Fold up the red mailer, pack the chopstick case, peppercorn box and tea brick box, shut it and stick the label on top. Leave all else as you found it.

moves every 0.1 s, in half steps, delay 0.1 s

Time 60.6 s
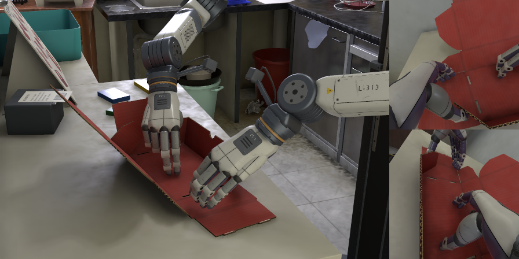C523 R488627513509600497495497400086t515496625i524598626m506596625r490540566l479539560e504567616 L507622477476590535582500557083t513503624i521405625m504405625r487404621l472403606e610557436

Rt500499500m500504500r500500499 L476506586495512498500t503499500
Rt500505501i500497500m500499500r500500498l500500498 L477506583492504495500e451534540
Rt500508501i500496500m500497500r500500497 L483506558t504501500e462522529
Rm500498501r500500497l501500497 L492504518497500499500t503501500
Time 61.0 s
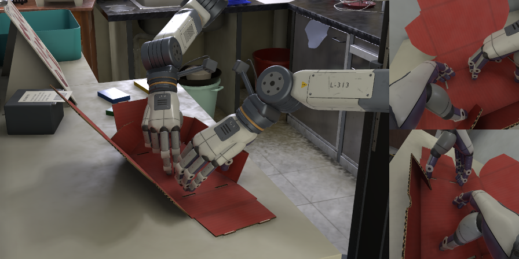C523 R488628513509600497495498400086t515496625i524597626m506595625r490540566l479539559e504567615 L502623492481592534588500548080t514500624i521405625m504405625r487404621l472403606e601563441

Rt500507501r500500497 L511502462500502500500t502502500
Rt500505501m499499501r500500497l501501498 L525498418503506501500
Rt500504500i500502500m499500501r500500497l500500498 L534496396505508502500
Rt500503500m499501501r500501498l500500498 L535496393507508502500t499501500
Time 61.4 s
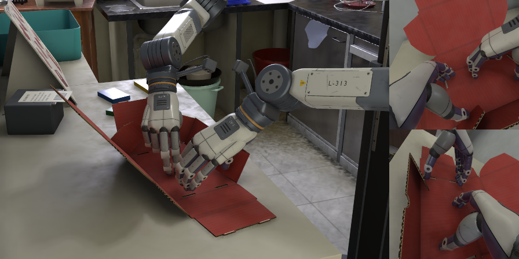C523 R488628513509600498495498400084t515496625i524594626m507596624r490540562l479540556e504567615 L504623488482592534588500547082t517501625i521405625m504405625r487404621l472403606e603560439

Rt500502500i500502500l500500499 L529494393505510502500t498500500e544430447
Ri500501500r500501501l500500501 L517496398504512500500e523428453
Ri500501500m500502502r500500502l500500502 L479500410504516500500e478434463
Rr500500503 L443502432502520499500
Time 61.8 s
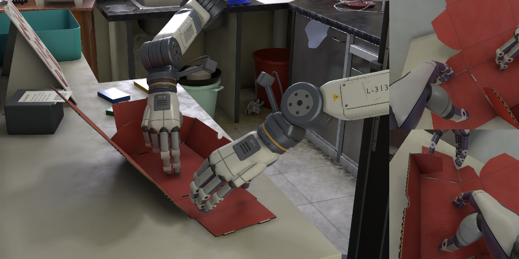C523 R488628513509600498495498400086t515495624i524597626m507596624r490541560l479540555e504567615 L511621467483591538591500540082t516502624i521405625m504405625r487404621l472403606e612547428

Rt500501501l500500502 L428502478500516500500
L442506522500510500500
Rt500501500r499500501 L485508546500506500500
L523502556i502499500
